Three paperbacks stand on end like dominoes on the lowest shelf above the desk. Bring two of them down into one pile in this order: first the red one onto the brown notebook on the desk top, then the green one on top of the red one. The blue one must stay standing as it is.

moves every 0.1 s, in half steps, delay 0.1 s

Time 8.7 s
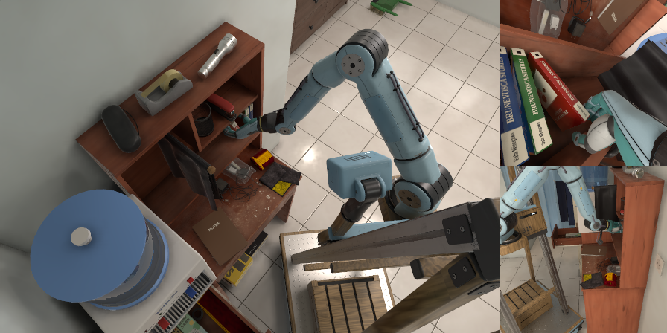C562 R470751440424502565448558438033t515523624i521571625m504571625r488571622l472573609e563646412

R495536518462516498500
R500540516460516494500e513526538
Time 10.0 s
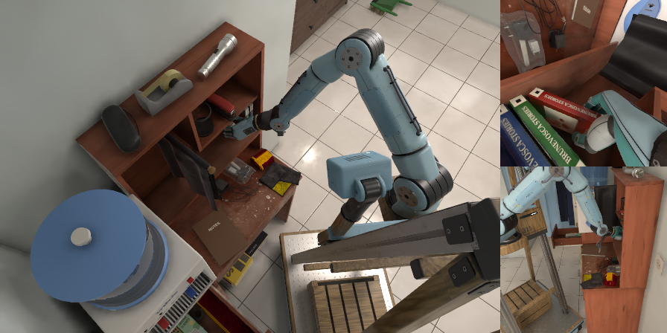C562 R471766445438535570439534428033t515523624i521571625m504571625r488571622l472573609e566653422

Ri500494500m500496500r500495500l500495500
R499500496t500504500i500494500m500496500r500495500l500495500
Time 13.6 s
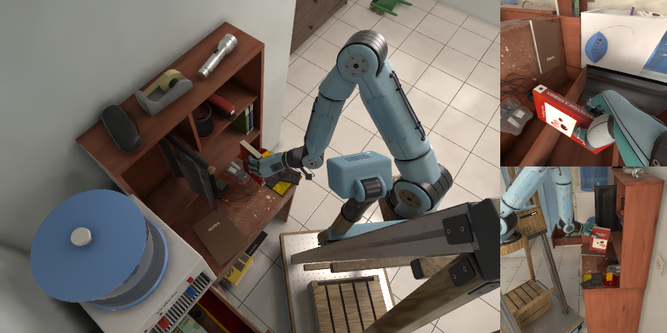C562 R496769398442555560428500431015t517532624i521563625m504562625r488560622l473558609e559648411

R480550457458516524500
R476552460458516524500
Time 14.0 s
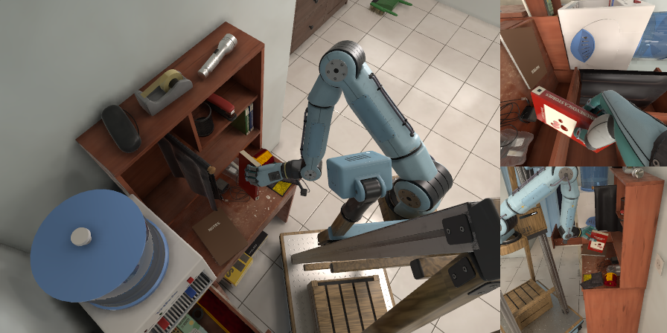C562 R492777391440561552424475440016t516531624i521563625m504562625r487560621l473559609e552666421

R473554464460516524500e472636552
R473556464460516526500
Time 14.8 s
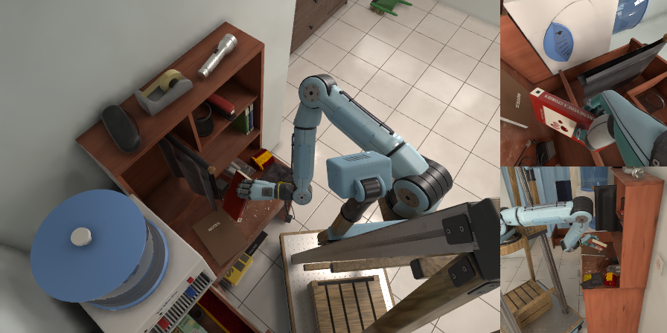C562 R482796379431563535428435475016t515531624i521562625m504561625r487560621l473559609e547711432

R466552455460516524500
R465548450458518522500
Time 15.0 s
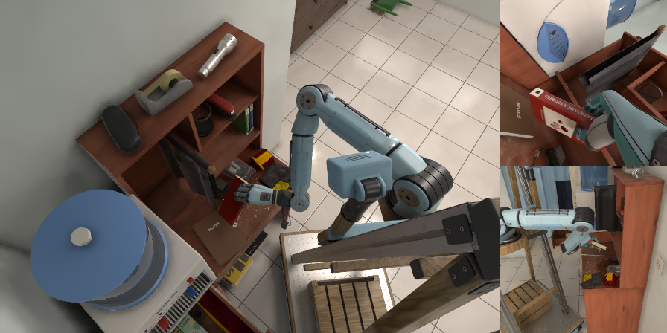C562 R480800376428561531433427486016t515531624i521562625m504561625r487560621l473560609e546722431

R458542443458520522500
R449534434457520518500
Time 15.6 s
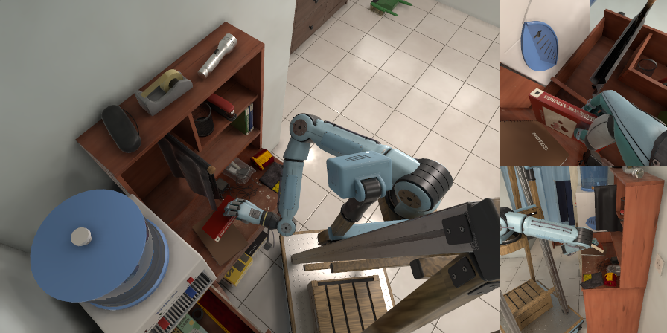C562 R466810360424561523444421525016t515531624i521561625m504561625r487560621l473560609e542749419

R458534472468520497500e490554456
R473530488476516498500e488528470
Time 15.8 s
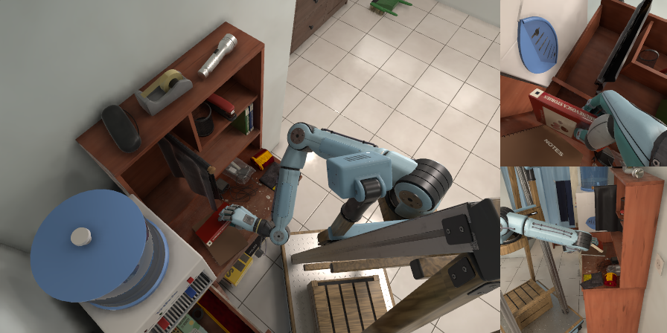C562 R462812356426563522446424537016t515531624i521561625m504561625r487560621l473559609e541755415

R484520496484510498500e487508478
R494510499490506499500e490500486
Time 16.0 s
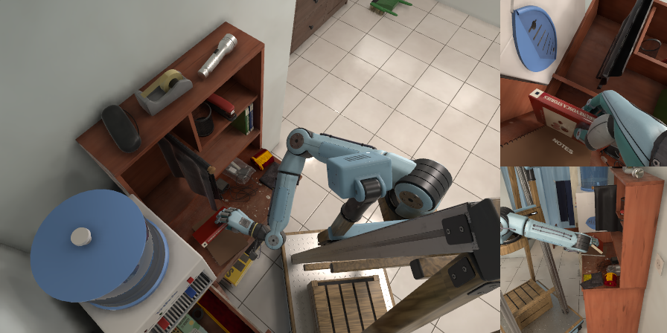C562 R460815355427565520447427544016t515530624i521561625m504561625r487560621l473559609e540756413

hold
hold
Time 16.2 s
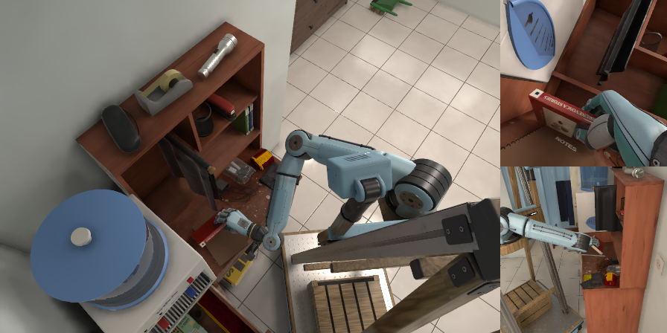C562 R459816356428566520448429547016t515530624i521561625m504561625r487560621l473559609e540756412

hold
R502498498t500536484i499481492m501492496r501495498l500499500
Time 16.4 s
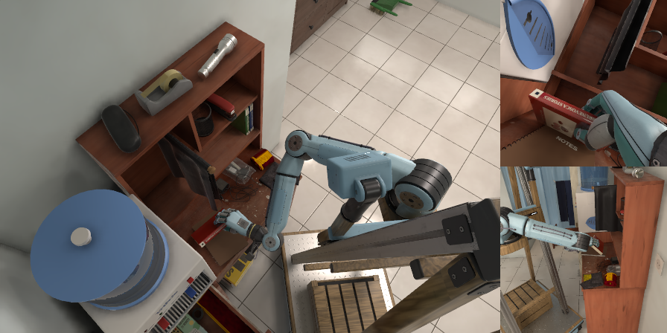C562 R459816356428566520448429547016t515530624i521561625m504561625r487560621l473559609e539755412

R503500496t499518494i499491497m500496498r501497499
R505502495t499500500i500500501m499500500r499500500l500500499
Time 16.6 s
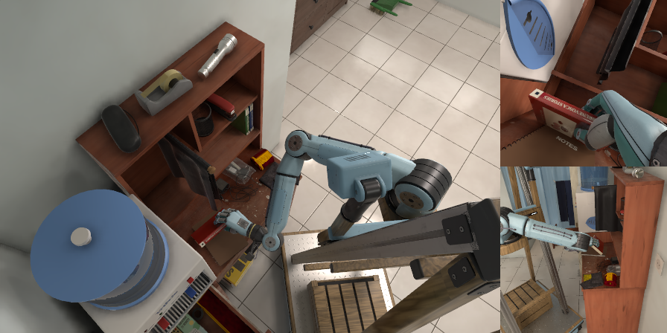C562 R459817355428566520448429547016t515530624i521561625m504561625r487560621l473560609e539755412

R509506491t500499500i500501500m500501500r500501500l500501500e495500493
R514510488498500500500r500501500e490498488
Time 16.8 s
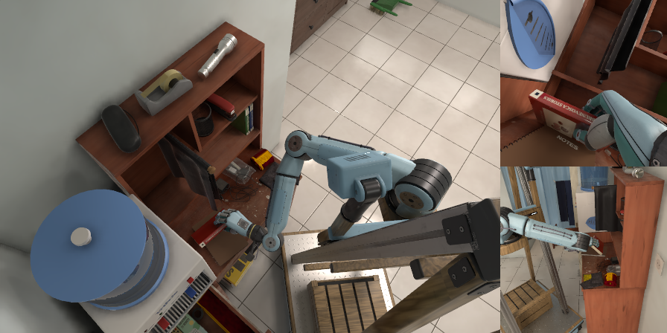C562 R459817355428566520448429547020t515527625i521562626m504562625r487561621l473559608e539756412

R519516481498500498500t500501499i500501499m500501500r500502500l500502500e488500484
R522520477496500497500t500500499i500502500m500502500r500502500l500502500e485498480
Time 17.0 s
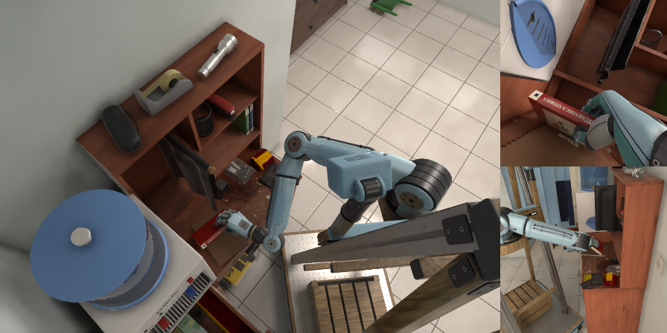C562 R461818354428567519447429548021t514527625i521563625m504562625r487562621l473561609e538756411

R522522473t500497499i500505500m500505500r500506500l500506500e487504478
R522522475496500497500t501494499i500509500m500509500r500509500l500511501e491508478
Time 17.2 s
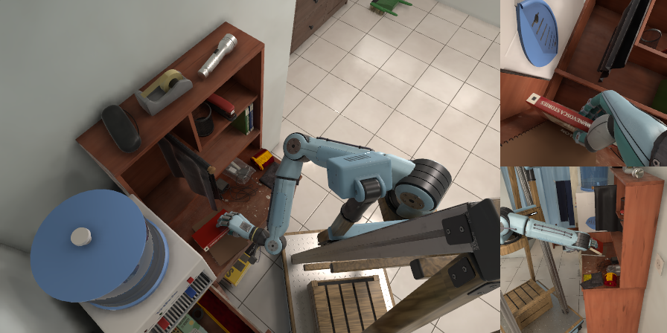C562 R462820352428567518447430548025t514525624i521565625m504564625r487564621l473563609e537756409

R522520477t501491500i500511500m500511500r500511500l500513501e491508480
R519516479498500498500t501489500i500510500m500510500r500511500l500512500e489502480
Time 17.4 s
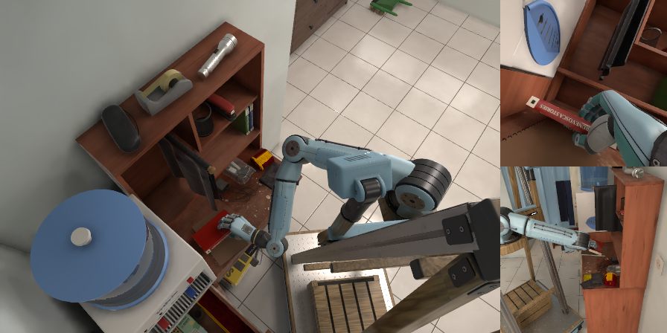C562 R464822350429568518447431549037t515520624i521571625m504571625r487571621l473572609e537757407

R517510480498500498500t501491500l500508500
R515506482t501495500
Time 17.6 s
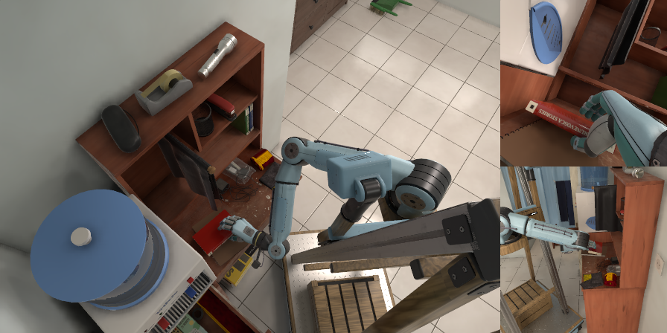C562 R465823348429568518446431549049t515512624i521577625m504576625r487577621l473578609e536757406

R515502484t501499500
R515500484t500502500
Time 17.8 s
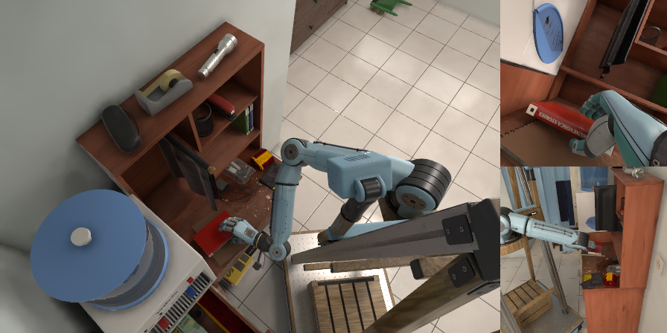C562 R466824347429569517446432549051t515511624i521577625m504577625r487578621l473580609e535757405

R515498484t500502500e492498489
R515498484t500503501e488494484
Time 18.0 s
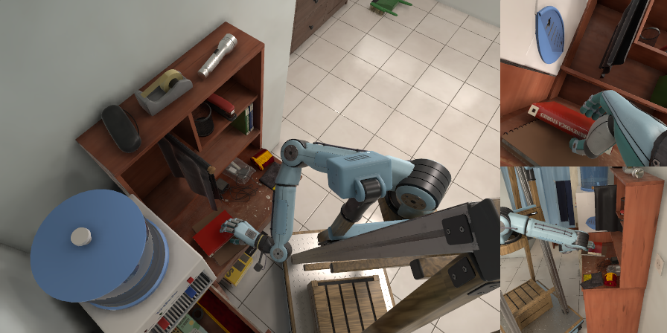C562 R468824346429569517446432550050t516512624i521577625m504577625r487578621l473580609e535757404

R519498481t500504500e486494484
R524494477t499503500e490500482
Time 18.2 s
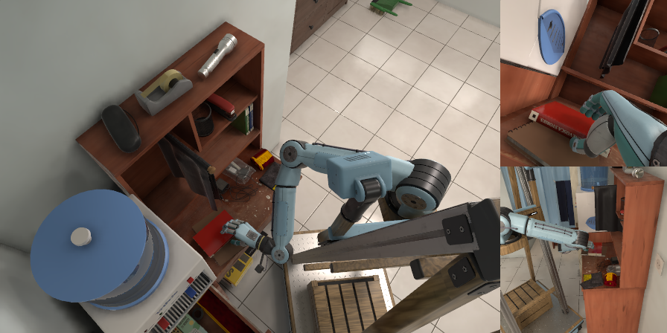C562 R469824344429569517446432549048t516514624i521577625m504577625r487578621l473580609e534757403

R529488470
R531480466
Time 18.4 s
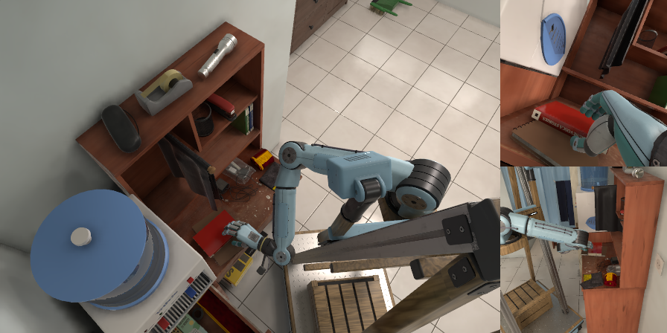C562 R471823342429569517446432549047t515516624i521577625m504577625r487578621l473580609e533757402

R524482473
hold
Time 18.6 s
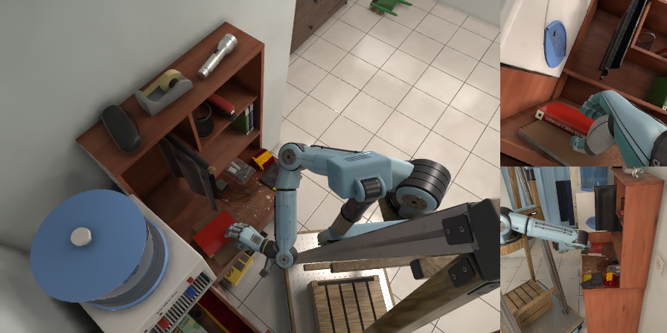C562 R473822340429569517446432550047t515516624i521577625m504577625r487578621l473580609e533757400

hold
hold
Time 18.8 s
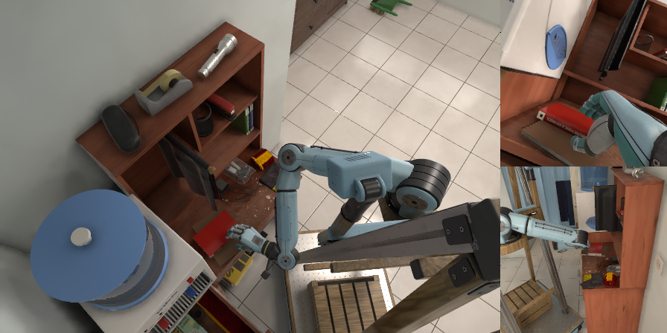C562 R474821339430569517446432550047t515516624i521577625m504577625r487578621l473580609e532757400

hold
R510486514511496494500t500501500i500499500m500499500r501498500l500499500
R520474527520490487500t500505500i500496500m500496500r501495500l500496500
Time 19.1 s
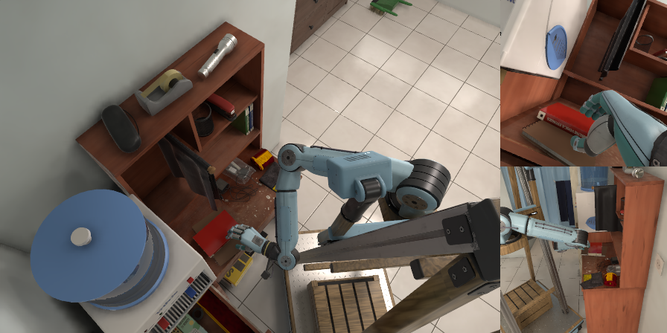C562 R474821339430569517446432549047t515516624i521577625m504577625r487578621l473580609e532756400

R527458547531486480500
R532448555538482477500i500495500m500496500r500495500l499496500
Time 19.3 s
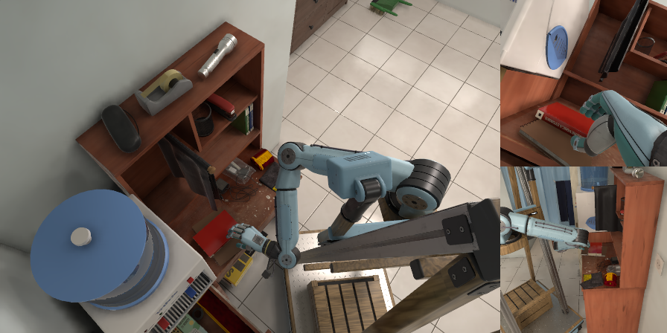C562 R475819342432570520442431544042t515518624i521575625m504575625r488575621l473577609e532751403

R533442564542482476500t500503500m500497500l499497500
R533438566542480476500t500503500m500500501
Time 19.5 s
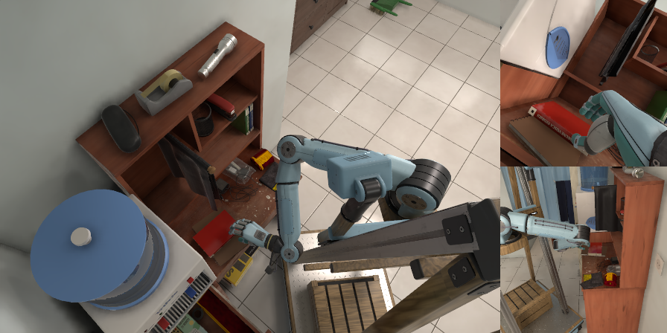C562 R478815346435572524436431533037t515520624i521573625m504573625r488572621l473575609e531742407

R532436569542480476500t501516497i500492499m500496500l500499500
R532434571544480476500t500501500i500499500m500499500e509374546
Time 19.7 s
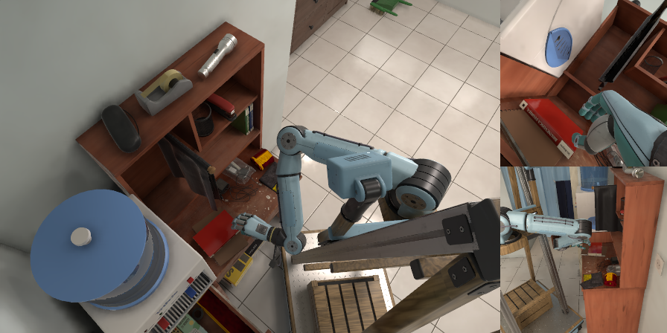C562 R481810352439573529430432522034t515522624i521571625m504572625r488571621l472574609e531732411

R530432571544482476500t501507499i500496499m500497499
R530432573544482476500t500493502i500504501m500501501
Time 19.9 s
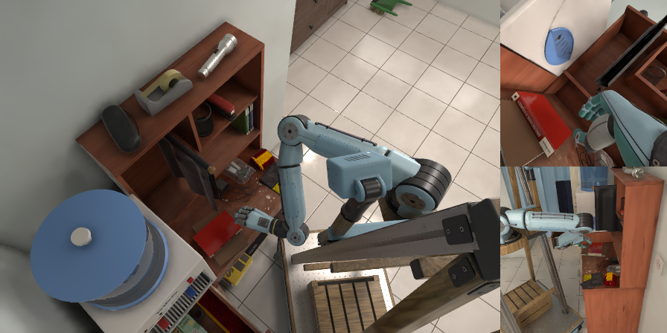C562 R483805358442573534424435509026t515528623i521568625m504570625r488571621l472574609e532722415

R526430573544480478500m500501500
R521432574546480478500i500503501
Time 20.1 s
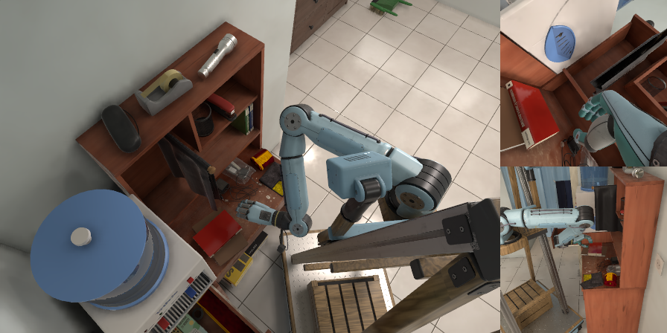C562 R485801362444573539421439501026t516528623i521568625m504570625r488571621l472574609e532717416

R519432574545480480500
R517432575545480480500
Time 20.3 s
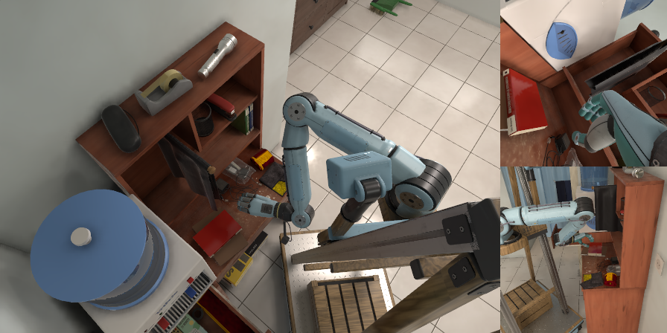C562 R487796369446571545418444489032t515524625i521571626m504571625r488571621l472574609e534705418

R517434577545480480500
R517434575545480482500
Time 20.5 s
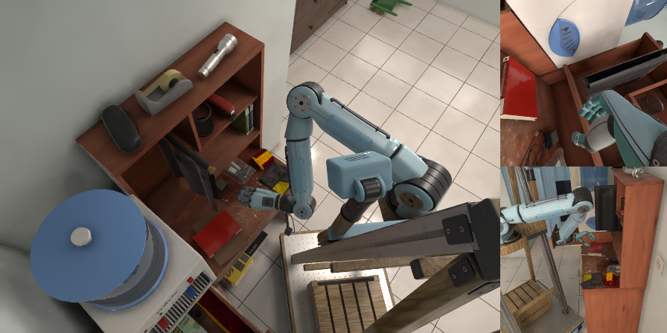C562 R489789377447567552416453475033t515523625i521571626m504571625r488571621l472574609e538688418

R517436575545480482500e550376491
R517438577545480484500
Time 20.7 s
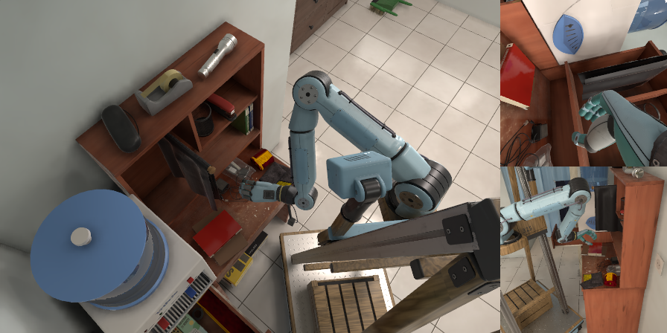C562 R490784383447563557415461464033t515523625i521571626m504571625r488571621l472574609e542678417

R517440577547480485500
R515440577547478485500
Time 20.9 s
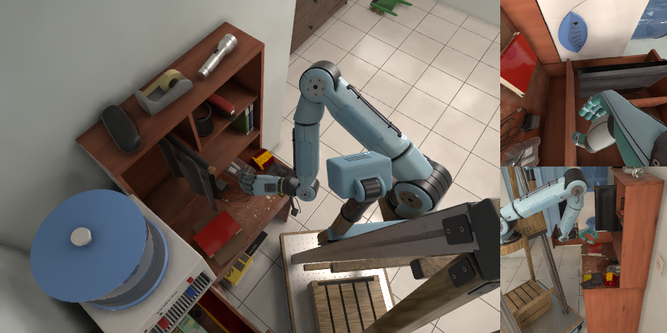C562 R491779389446558561416470455033t515523625i521571626m504571625r488571621l472574609e546669416

R515442575547478485500
R517444575546478487500
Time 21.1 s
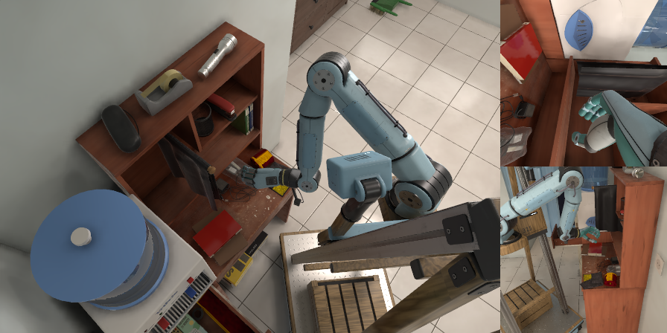C562 R492774396445552565418480447033t515523625i521571626m504571625r488571621l472574609e551660414

R517448575546478487500
R517450575546478489500
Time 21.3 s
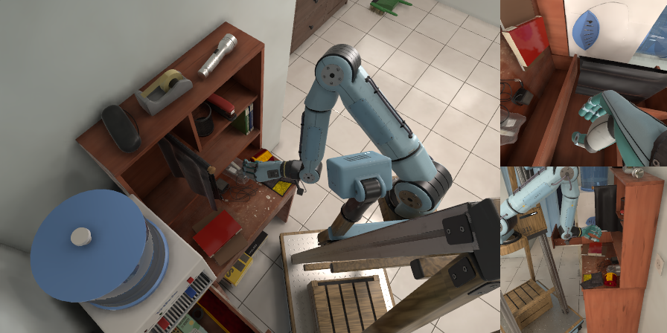C562 R493769402442545568421490440033t515523625i521571626m504571625r488571621l472574609e555654412

R515454573546478489500
R516456571546478489500
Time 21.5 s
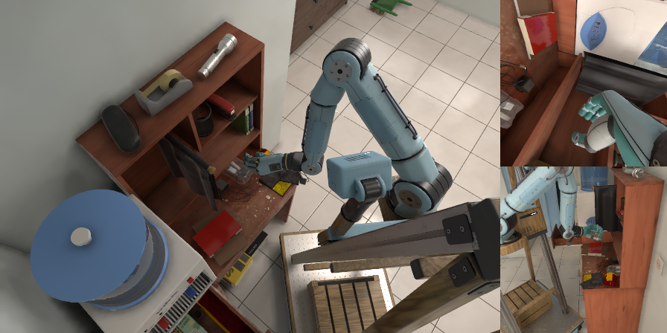C562 R494765408439538570425501434033t515523625i521571626m504571625r488571621l472574609e558649411

R514458571546478489500
R514460571546478489500
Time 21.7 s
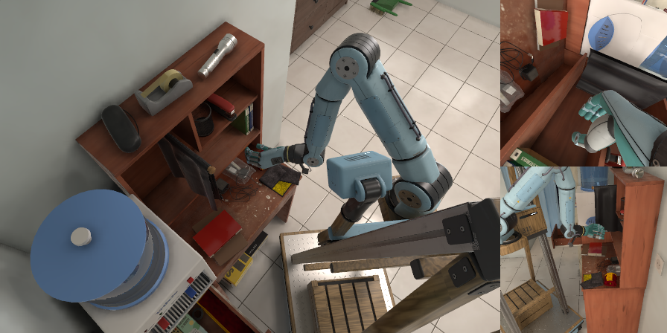C562 R495762414436531570429512430033t515523625i521571626m504571625r488571621l472574609e562645409

R514462569546478489500
R512466567546478491500
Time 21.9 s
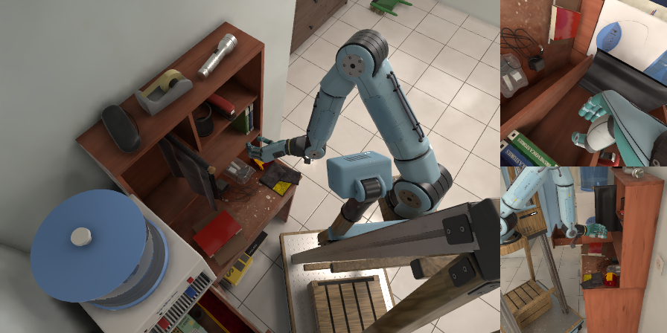C562 R496758420433524570434523428033t515523625i521571626m504571625r488571621l472574609e565642408

R509468564548478491500
R507472562546476491500
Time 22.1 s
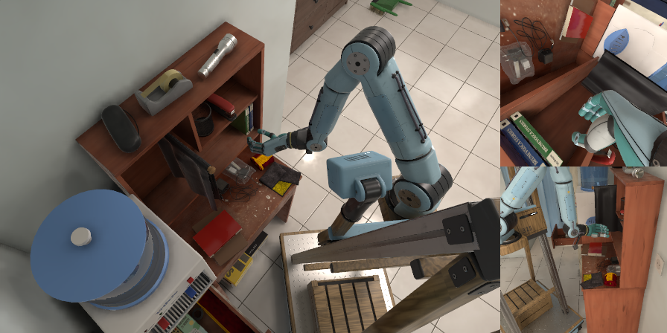C562 R497756425429517568439534428033t515523625i521571626m504571625r488571621l472574609e567640408

R504476557546476491500
R502480553544478492500
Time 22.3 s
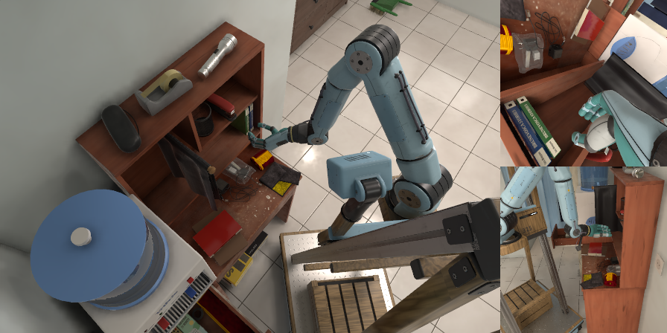C562 R497753430425510565445545430033t515523625i521571626m504571625r488571621l472574609e568639407

R498486542537480493500
R497488532529484494500
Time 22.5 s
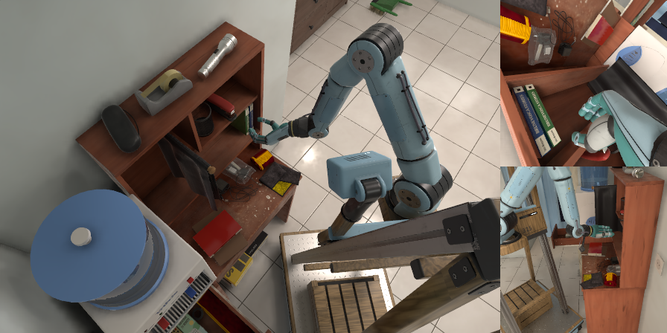C562 R497752434421504561451555432033t515523625i521571626m504571625r488571621l472574609e569638408

R497492518519490497500
hold
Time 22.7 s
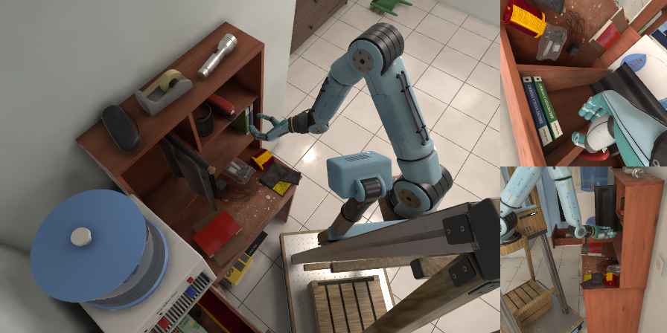C562 R497751437418501558455561435033t515523625i521571626m504571625r488571621l472574609e569638408

hold
hold
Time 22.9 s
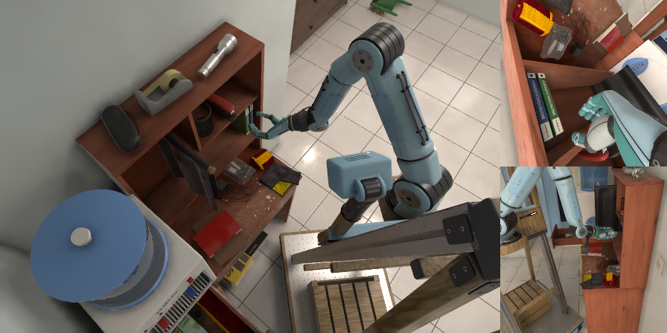C562 R497750437418500557456562436033t515523625i521571626m504571625r488571621l472574609e569638408

hold
R482498515500506500500
R461498531500510498500
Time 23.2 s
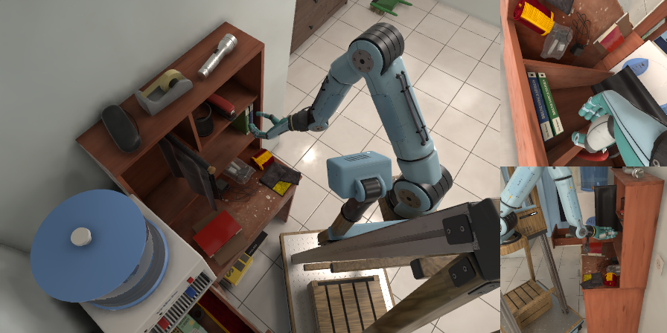C562 R497750437418500557456563436033t515523625i521571626m504571625r488571621l472574609e569638408

R445498542500514498500
R443500546500516500500
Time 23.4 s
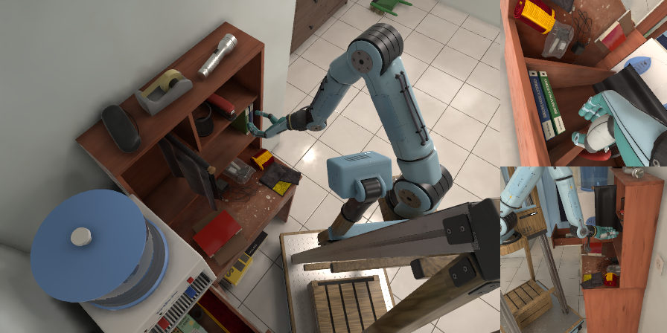C562 R493750440419500559454563437033t515523625i521571626m504571625r488571621l472574609e567639407

R447500545500514500500
R453500542
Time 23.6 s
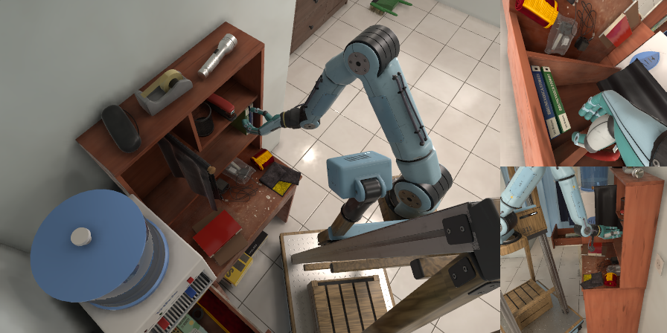C562 R489751444422500563451563439033t515523625i521571626m504571625r488571621l472574609e565641407

R465504533
R476510527
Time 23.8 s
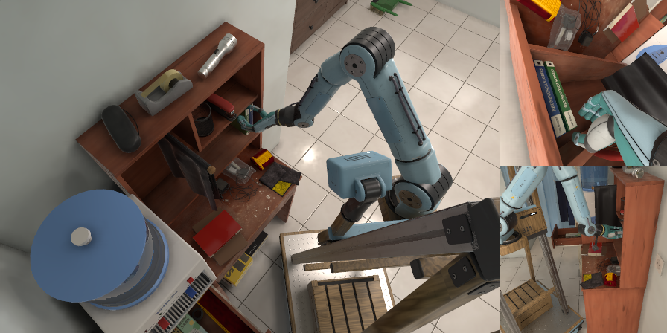C562 R485751448423500564450563441033t515523625i521571626m504571625r488571621l472574609e564642408

R487512516
R493510505
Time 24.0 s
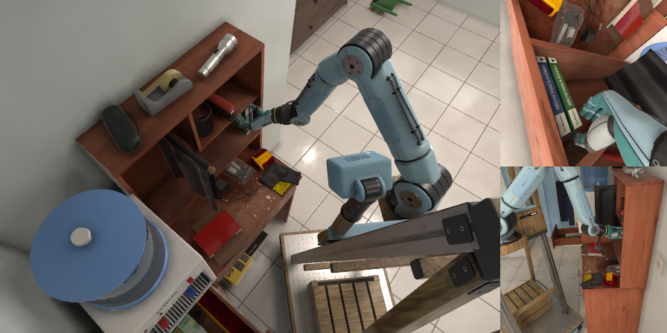C562 R483752450424500565450563441033t515523625i521571626m504571625r488571621l472574609e563644409

R493506493
R488502484
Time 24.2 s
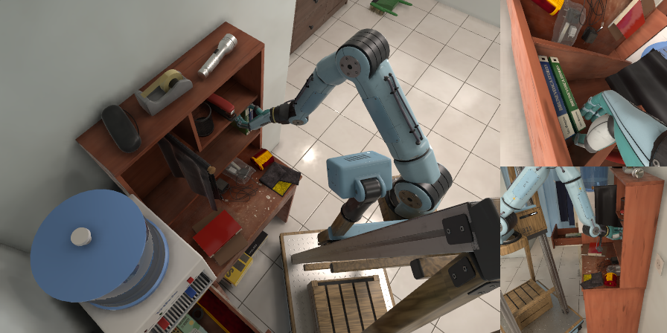C562 R482753451424500565450563441034t515522625i521571626m504571625r488571621l472574609e562644409

R481500475
R476500470t501502499
